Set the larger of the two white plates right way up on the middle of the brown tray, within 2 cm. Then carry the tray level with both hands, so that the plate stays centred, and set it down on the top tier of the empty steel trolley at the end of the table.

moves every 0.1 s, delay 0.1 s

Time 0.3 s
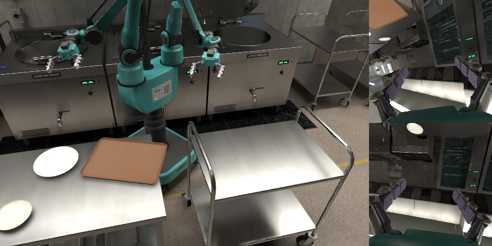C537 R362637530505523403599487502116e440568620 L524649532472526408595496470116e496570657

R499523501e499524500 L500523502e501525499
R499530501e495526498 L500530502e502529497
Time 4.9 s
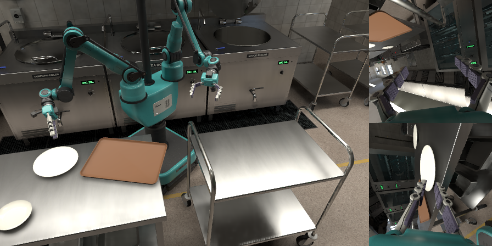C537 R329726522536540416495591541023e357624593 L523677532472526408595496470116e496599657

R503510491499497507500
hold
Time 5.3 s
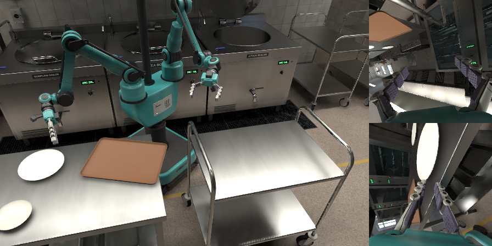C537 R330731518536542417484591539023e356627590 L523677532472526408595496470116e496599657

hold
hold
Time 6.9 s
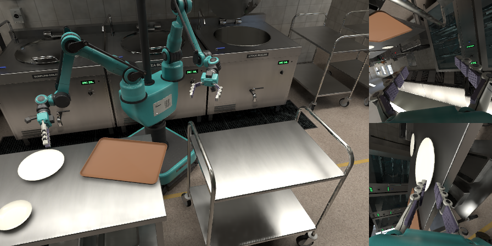C537 R321731511529542414487591540023e356628588 L523677532472526408595496470116e496599657

R502503475
R505502478
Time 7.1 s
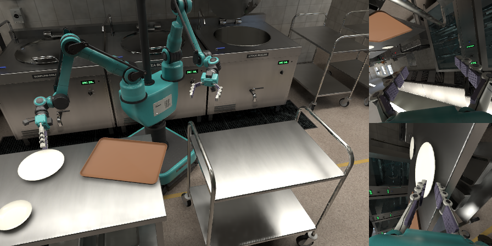C537 R320732507527543414488590541023e356630586 L523677532472526408595496470116e496599657

R505501482
R504500489
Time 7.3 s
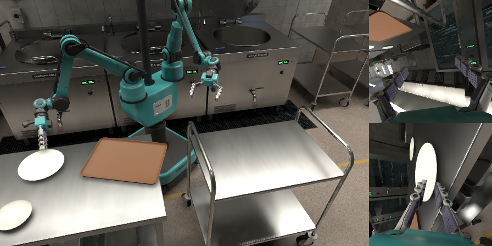C537 R321733503526543413488590541023e356630584 L524677532472526408595496470116e496599657

R502499495
hold
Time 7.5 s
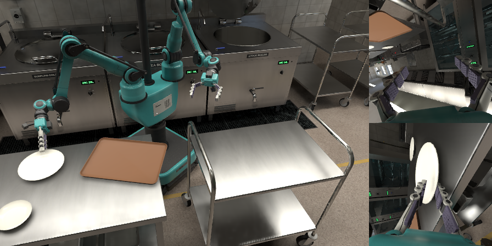C537 R321733501526543413488590541023e356631582 L524677532472526408595496470116e496599657

hold
R500499500499500500476
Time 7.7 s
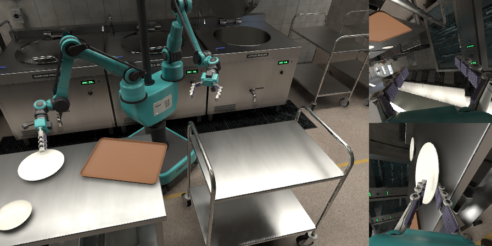C537 R321733501526543413488590541023e357631582 L524677533472526408595496470116e496599657

hold
hold
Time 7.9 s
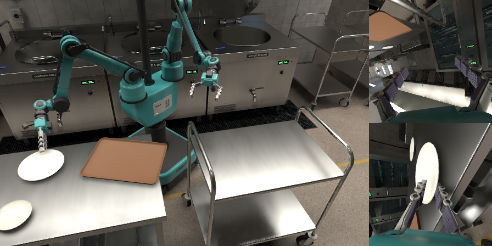C537 R321733501526542413488591541019e357631582 L524677532472526408595496470116e496599657

hold
hold
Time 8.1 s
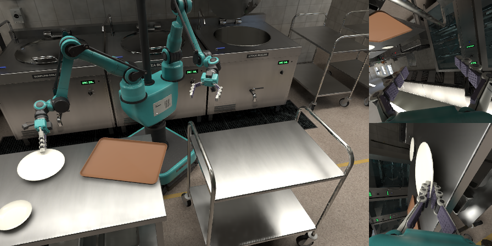C537 R321733500526542413488591540003e356631582 L523677532472526408595496470116e496599657

hold
R500493501
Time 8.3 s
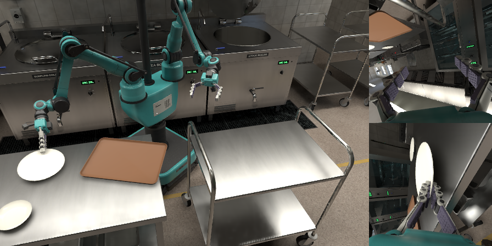C537 R321733500526542413488591541003e356631582 L524677532472526408595496470116e496599657

R500486501
R500476501500500501500
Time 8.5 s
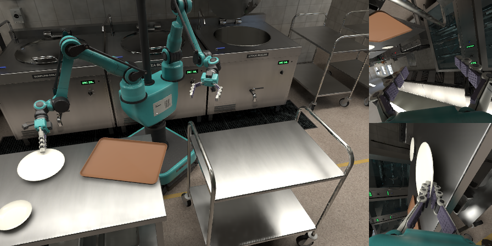C537 R321733500526542413488591541003e356631582 L523677532472526408595496470116e496599657

R500467502
R500463502498500500500
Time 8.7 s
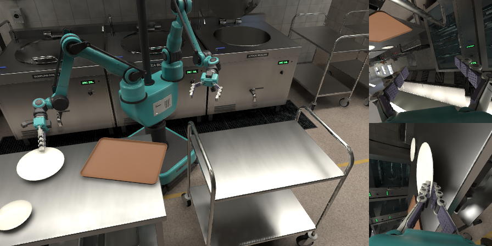C537 R321729500526544414488590542003e358628582 L523677532472526408595496470116e496599657

R500466502
R500475501
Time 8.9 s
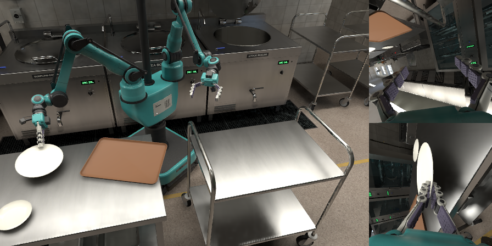C537 R321724501526544414487590542003e361624584 L524677532472526408595496470116e496599657

R500485501
hold
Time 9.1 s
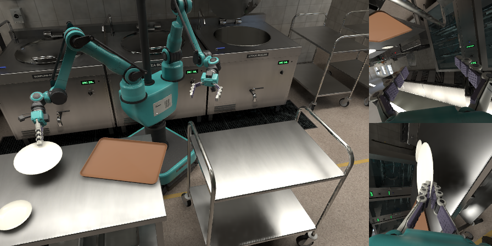C537 R321720501526544414487590542003e364621585 L524677532472526408595496470116e496599657

R500495501498500499500
hold
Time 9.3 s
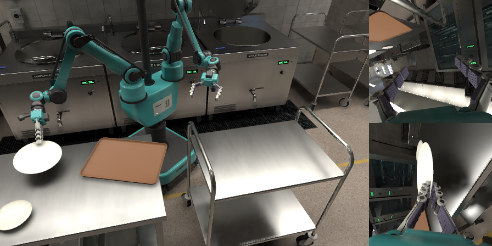C537 R321720500526543414487590542003e364621585 L523677532472526408595496470116e496599657

R500497502
hold
R504497501498499499500 L499499501499501499460
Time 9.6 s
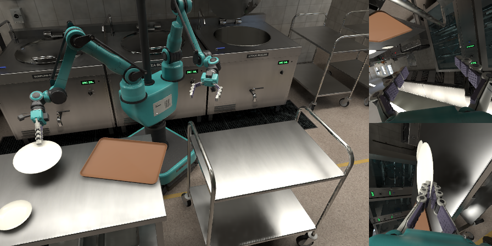C537 R321719500526543414488590541003e364621585 L523677532472526408595496470116e496599657

R512497501498496499500 L497500500499502497460
R523497500498492499500 L495503498498505494460
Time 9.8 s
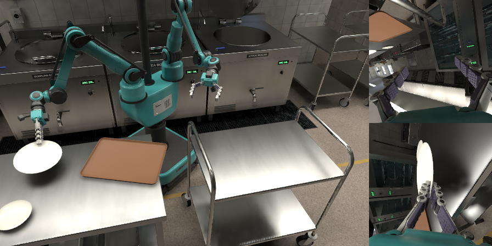C537 R322719501526543414488590541003e364621585 L523677532472526408595495470111e496599657

R535497499498488500500 L493505496497507490460
R547497498498485500500 L490507495495510487460
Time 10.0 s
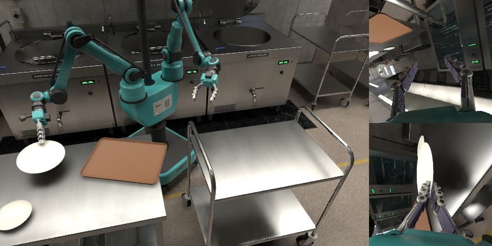C537 R326719500531543415486590540003e364621585 L523678532470526408594492467067e497599656

R557497498498482500500 L488509494494511484460
R564497498498480499500 L487510493494512483466
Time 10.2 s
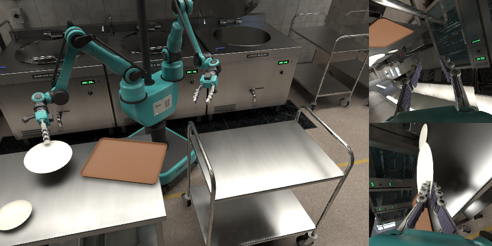C537 R333720500537543418482590539003e365620584 L521680531467526409591484463040e498600654

R567497498498478499500 L487510493494513483500
R568497498498477499500 L487510492494513483500
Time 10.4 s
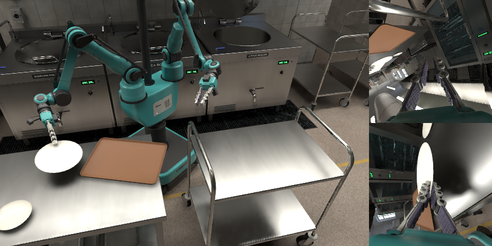C537 R344720499547543423478590537003e367620582 L519681529464526411587474457017e499601652

R569497498498477499500 L487511493494513482500
R569497499499477499500 L487511492494513482500
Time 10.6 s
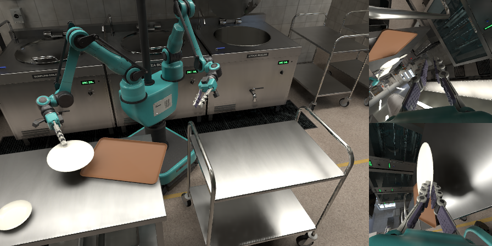C537 R355720498556543429473590533003e369619580 L517683528460527412580464452017e500602649

R569497499499477499500 L487511493494513482500
R569497499499477499500 L487511492494513482500
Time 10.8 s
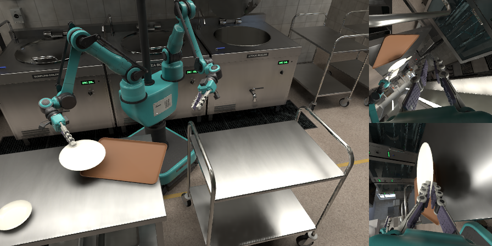C537 R366720497565543437469590530003e372619577 L515685526456528414573455448017e501604647

R569497498498477499500 L487511493494513482500
R568498498499478499500 L487511493494513482500
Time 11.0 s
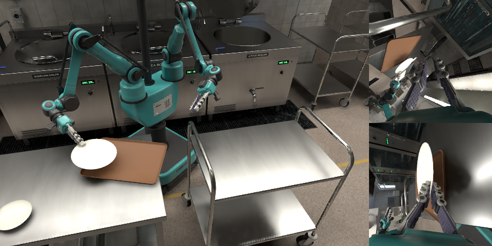C537 R377720497572543446465590525003e375618574 L512688525453530417564446445017e502605645

R567499498499478499500 L487510493495513482500
R562506499499480499500 L487511492495513483500
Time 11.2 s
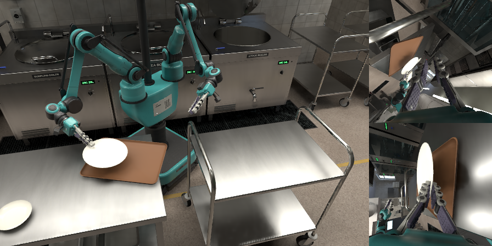C537 R391720496580543458462590520003e380618568 L510690523450532420551437442017e503606642

R552516500499483498500 L487511492494513482500
R538524500499487498500 L487510493494512483500
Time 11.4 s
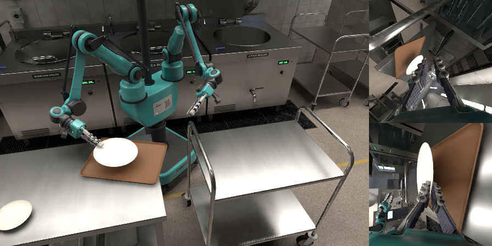C537 R398721496583543465460590516003e382619567 L508692522448534422544432441017e503607641

R523527500 L488509494495511484500
R511524501 L489507495496510487500
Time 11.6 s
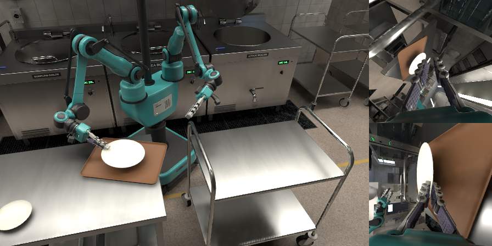C537 R404725495586543470459590513003e383621562 L506694521446537424533426441017e503608639

R504519501 L492505497497508490500
R501512502 L495503498497505493500
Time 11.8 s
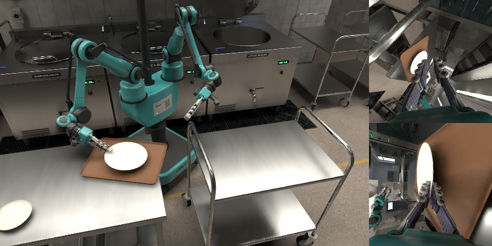C537 R406730495586542472459591512003e382625559 L504695520445539426524423441017e503608638

R500506501
hold
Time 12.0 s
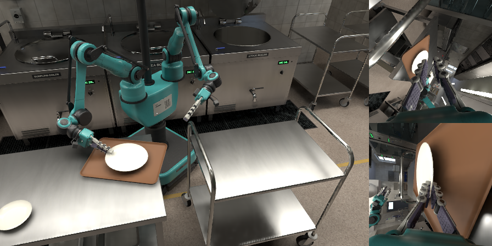C537 R406732495587541472460591512003e381627557 L504696519444540427519421442017e503609637

hold
hold
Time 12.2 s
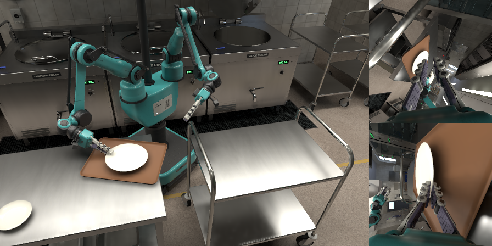C537 R406733495587541472461591513003e381629556 L504696519444540427518421442017e503609637

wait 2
L500497502
hold
L500497503
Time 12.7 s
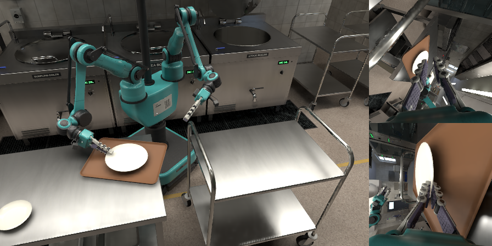C537 R406733495587541472461591513003e381629556 L504696519444540427518421442017e503609637

L500497502
hold
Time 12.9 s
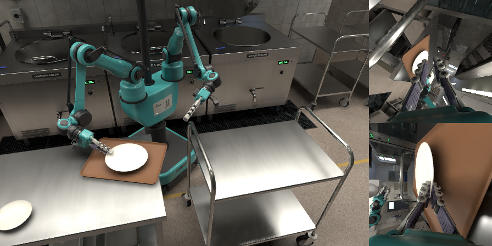C537 R406733495587541472461591513003e381629556 L504696519444540427518421442017e503609637

hold
hold
R500498501500500501516
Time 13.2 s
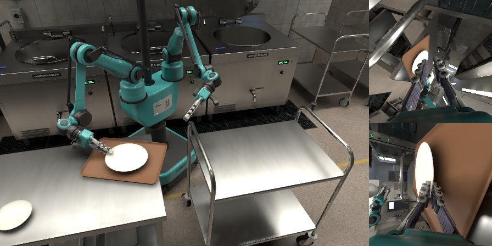C537 R406733495587541472461591513003e381629556 L504695519444540427518421442017e502609637

hold
hold
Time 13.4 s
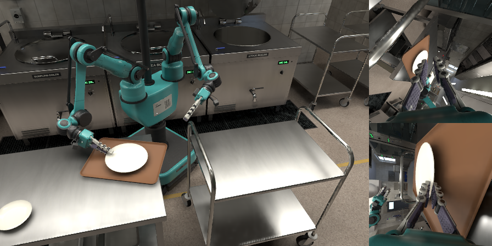C537 R406733495586542472460591513013e381628556 L504695519444540427518421442017e502609637

hold
R498498502 L499499501500501499500
